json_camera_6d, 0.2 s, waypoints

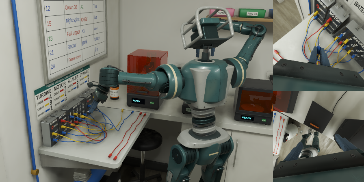R 455 -240 1778, -2 94 33, 91 -12 40, 110. L -255 107 1521, -49 86 13, -30 -31 90, 12. Base. Camera 773, 2 -95 -33
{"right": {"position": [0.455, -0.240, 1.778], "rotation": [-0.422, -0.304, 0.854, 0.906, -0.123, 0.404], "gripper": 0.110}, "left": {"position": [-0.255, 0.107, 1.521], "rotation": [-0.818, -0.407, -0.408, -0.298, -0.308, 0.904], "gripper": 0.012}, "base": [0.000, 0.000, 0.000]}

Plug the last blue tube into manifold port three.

{"right": {"position": [0.455, -0.240, 1.778], "rotation": [-0.422, -0.303, 0.854, 0.906, -0.123, 0.404], "gripper": 0.110}, "left": {"position": [-0.276, 0.095, 1.578], "rotation": [-0.852, -0.474, -0.224, -0.067, -0.326, 0.943], "gripper": 0.000}, "base": [0.000, 0.000, 0.000]}
